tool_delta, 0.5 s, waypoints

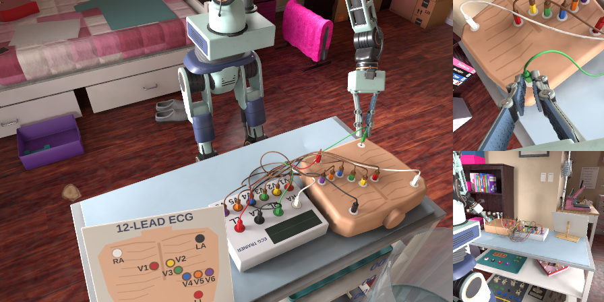R 431 728 854, -1 79 -61, -100 -2 -2, 13. Base. Camera 860, 0 69 72, 100 0 0

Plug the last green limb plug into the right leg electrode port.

R493500508500500500487 B500500500
